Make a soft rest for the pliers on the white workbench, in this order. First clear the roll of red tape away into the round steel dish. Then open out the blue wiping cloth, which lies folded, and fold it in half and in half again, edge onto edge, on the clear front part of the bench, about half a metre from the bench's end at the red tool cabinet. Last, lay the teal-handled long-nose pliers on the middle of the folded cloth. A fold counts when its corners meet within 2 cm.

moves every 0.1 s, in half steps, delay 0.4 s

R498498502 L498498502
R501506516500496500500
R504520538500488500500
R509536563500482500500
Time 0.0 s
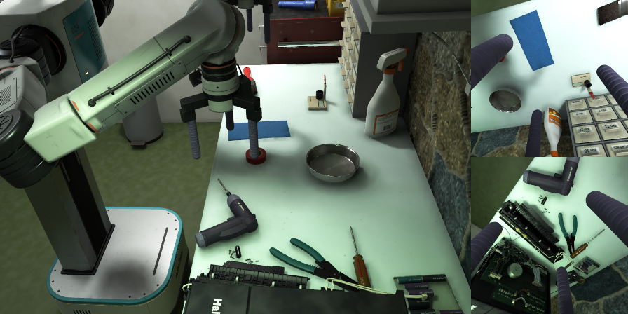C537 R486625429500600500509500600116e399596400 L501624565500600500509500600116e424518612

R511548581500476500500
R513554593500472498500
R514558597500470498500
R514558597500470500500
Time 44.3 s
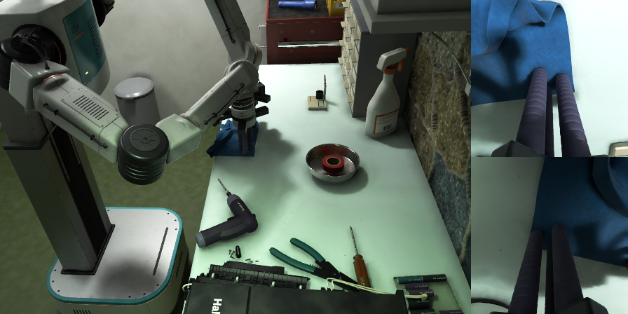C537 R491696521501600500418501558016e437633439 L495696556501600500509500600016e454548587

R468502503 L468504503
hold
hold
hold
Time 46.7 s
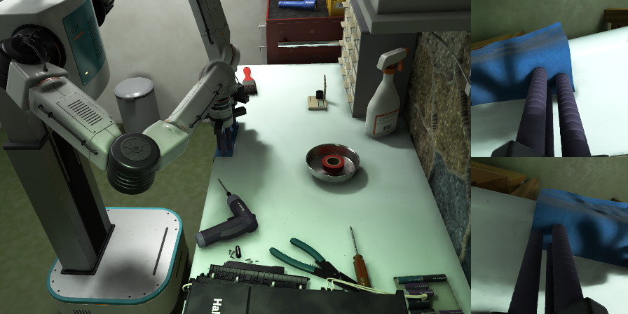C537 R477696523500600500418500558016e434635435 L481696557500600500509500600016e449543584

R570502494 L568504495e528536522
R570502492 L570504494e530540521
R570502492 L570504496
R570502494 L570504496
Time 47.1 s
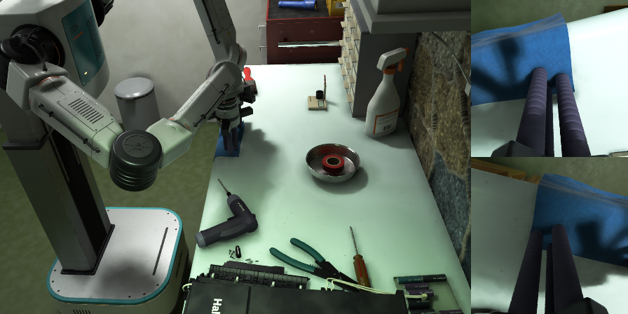C537 R486696522500600500418500558016e436634438 L490696556500600500510500600016e452547586

R570502494 L568504495
R570502492 L570504494
R570502492 L570504494
R570502494 L570504496
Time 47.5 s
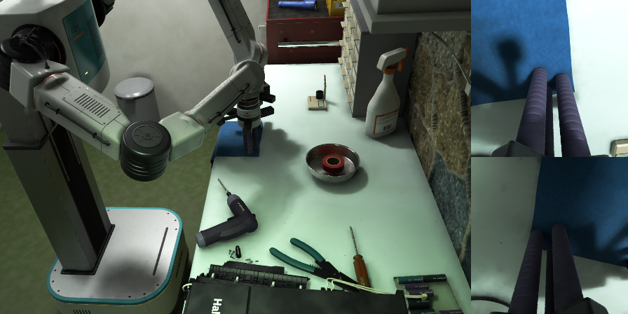C537 R502696520499600500418500558016e441631444 L506696555500600500510500600016e457554590

R570502494 L566504495
R558502494 L556504497
R542500495 L542500497
R524482496 L522484498
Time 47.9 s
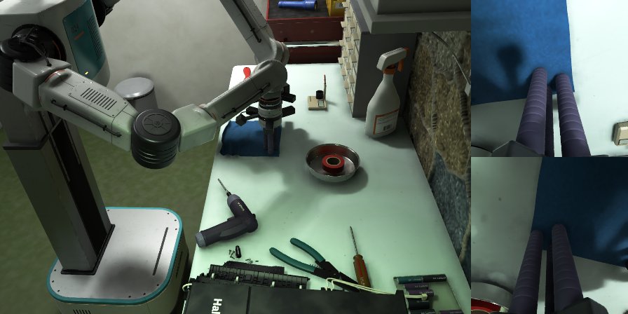C537 R517696519499600500418500558016e446629451 L521696553500600500509500600016e462563591

R504462497500502498512 L502464500500500498512
R479452497 L481450507500500498500
R456454493500502498534 L460452517500502500534e486456523
R437466486 L441466526e482452527
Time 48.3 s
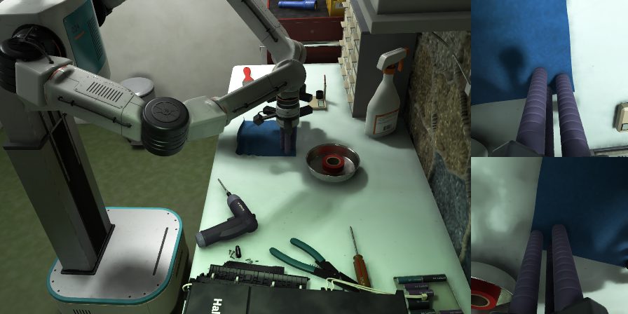C537 R527695518499600500418500558016e449626457 L531695553499600500510500600016e464569591

R426478484500502502512 L430478532500502500515e480450524
R435486487 L440486528
R452490490 L457490519500502502500
R475494496 L477496510500502502500
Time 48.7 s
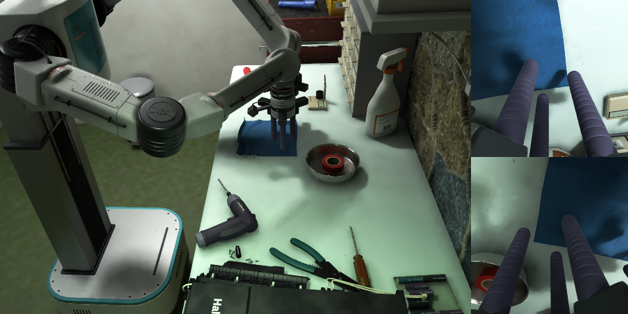C537 R519686516501600499419501559050e447623448 L523686556500600500510500599050e460557595

R492498499
hold
R498500500500502500500
hold
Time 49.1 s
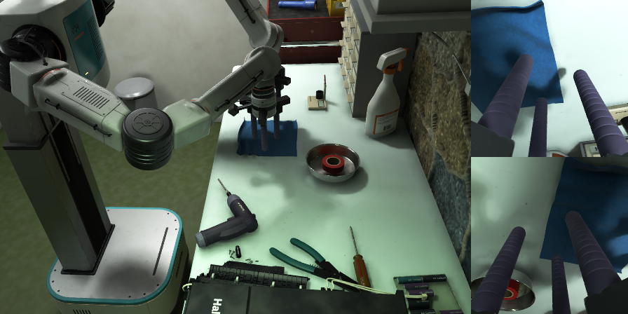C537 R508684514500600500420500559060e442624441 L514684560500600500512500599060e456549598

hold
R495512509498496502480 L495512495502502502480
R494526515496492503460 L492526489505504503460
R495532519494490503460 L492534487507506503460
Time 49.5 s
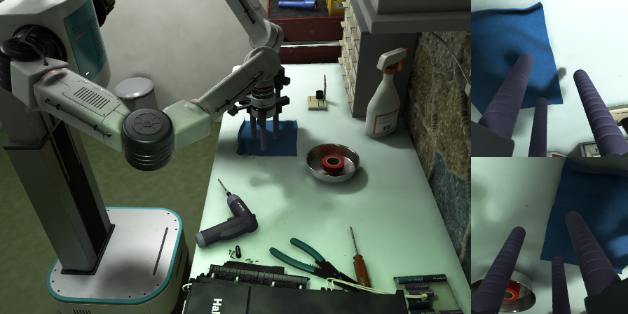C537 R508684514500600500420500560060e442624441 L514684560500600500512500599060e456549598

R495532517495490505469 L492532487506506501460
R494528513496494503500 L492528491504504501475
R495522507498498500500 L495522495
R496520503498498500500 L498520498
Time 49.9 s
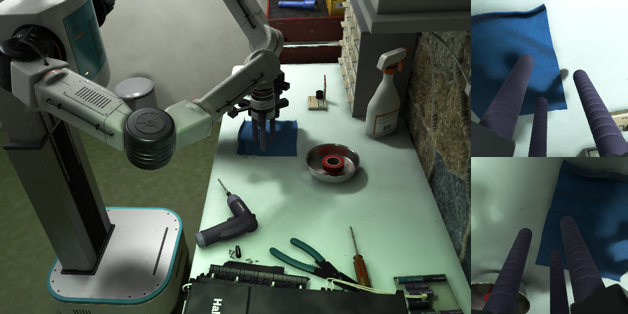C537 R508689516498600497417500556020e444625444 L513689558498600503514497599038e458553593

R498518502500498500513 L496518501500500500513
R494510499500500498500 L493510505500500498500
R489502494499500496525 L488502510499500496528
R485502492e490514491 L484502513
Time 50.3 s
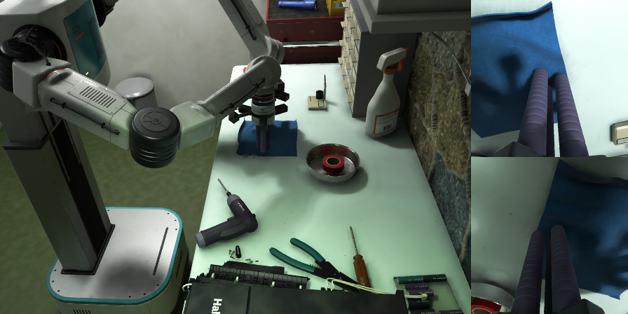C537 R507695518496600495415500553013e445627447 L512695557497600505516495599013e459557590

R485502492500500500516 L484502513500500500540
R483502493500502500500 L486502512500500500538
R482502491500502500516 L486502512500500500528
R482502491500500500500 L484502513502500500500
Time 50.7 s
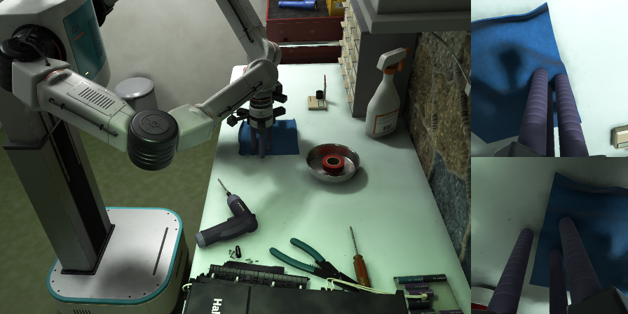C537 R505696517498600495415501553041e443629445 L510696558499600505516495599019e458556590

R484502490500500500516 L484502513502500500516
R483502493 L482502513
R483500493498500500517 L484502513500500502516
R482500491 L484502515
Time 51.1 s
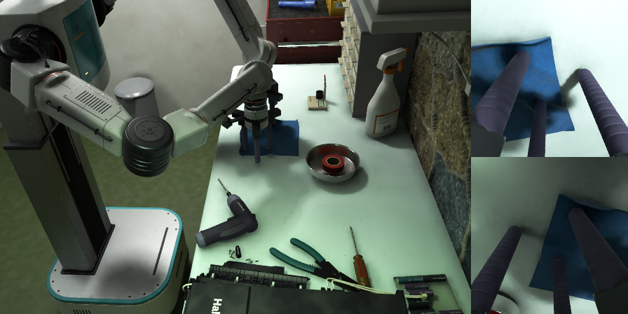C537 R502696515499600496416502553071e441629442 L508696560500600505516495599071e457554590

R482502491498500502515 L484502513500500500516
R483500493 L482502513
R483502493 L486502512
L489502510
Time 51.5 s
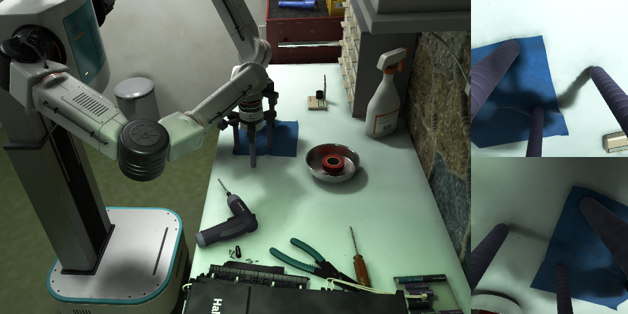C537 R499696514500600495415502553101e439630439 L505696562500600504516496599101e456552591

R494498499500500500497 L495498505
R496480501500502500500 L496480503500498502500
R500458500502504500490 L498460500498496502484e493484521
R511452504504506499487 L508454497498496500500e496486527
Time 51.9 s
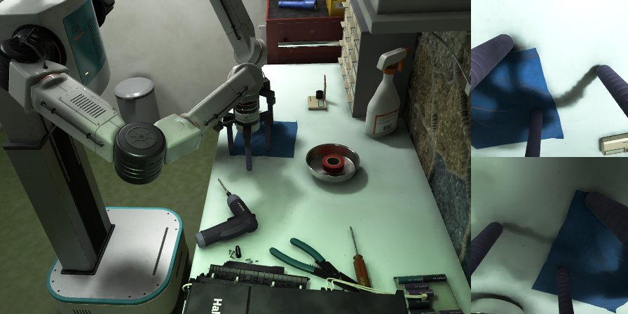C537 R496696512499600495415502553115e438630437 L502696564501600504516496599115e456550592

R521462507504506499474 L519460495496496501463e502496522
R532476509502506500500 L531476491e508510513
R540488510502506500478 L536488488498498500478
R540492510502504500500 L536494486498498500500
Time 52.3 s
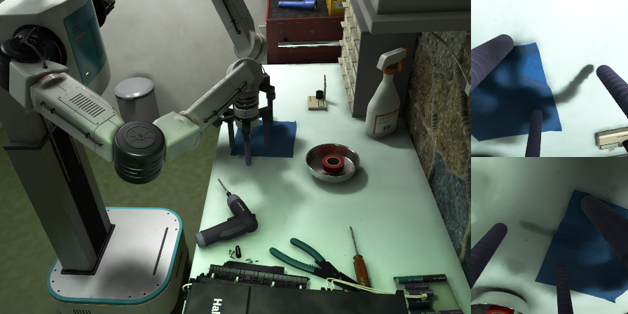C537 R497689512500600497417501556099e438627436 L503689564500600503514497599100e454546595

R534492507502504500500 L531494489498498498500
R517494505502502498500 L515494495498498498500
L502496500
hold
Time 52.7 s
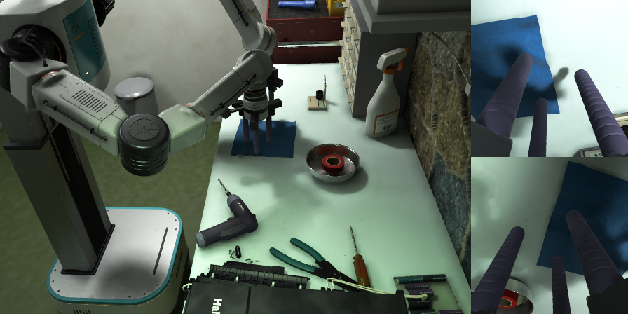C537 R505686514499600499419500559061e442625440 L511686561500600501513499599060e455549597

R498498500
R498502500 L500502500
R494518499500504500500 L502518498500504500500
R490536500500508500500 L504536497500508500503
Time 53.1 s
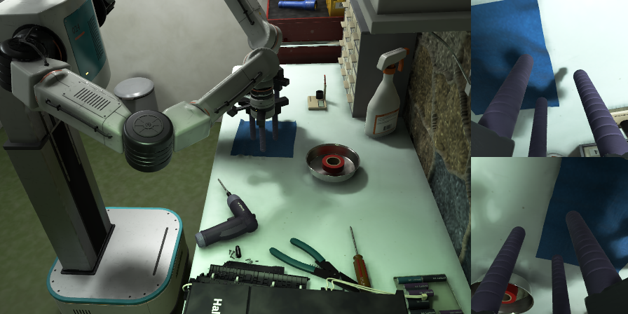C537 R508685515500600500420500560061e442625441 L513685561500600500512500599060e456549597

R492540499500508500500 L502540498500508500500
R494534499500506500500 L500534498500506500500
R494526499 L500526500
R494520501500500500489 L498518500500502498487
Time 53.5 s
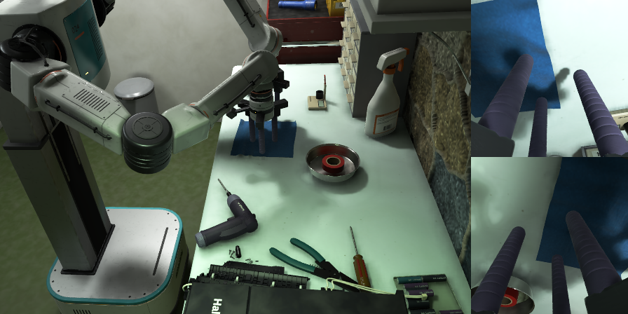C537 R507690515500600500422500562061e441628441 L514690560500600500515500599060e458553597

R499510504 L498510498
R499502506500500500477 L497502496500500500476
R499502508 L497502494
R501502506500500500490 L497502494500500500487
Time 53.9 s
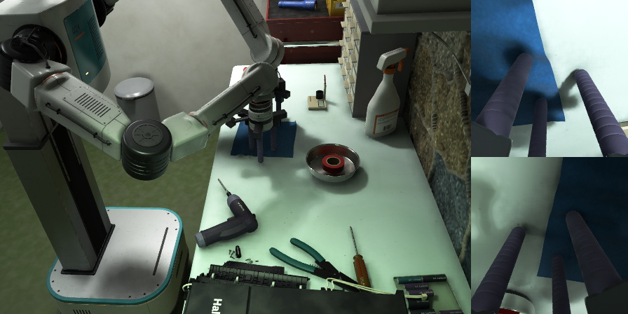C537 R506696514500600500423500564061e440631442 L514696560500600500518500598061e460557595

R501502506500500500490 L497502494
R499502506498502500490 L497502494500500500487
R499502508498500500490 L497502492
R499502506500500500493 L497502494e506512501
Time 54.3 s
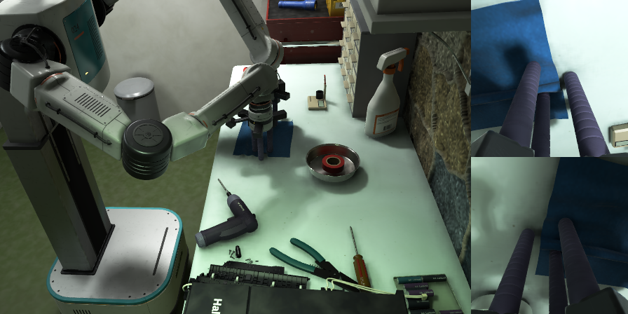C537 R506696516500600500423500564028e440631443 L514696558500600500518500598025e460558595

Le509514515
Le513520528
Le514524538
Le514526538
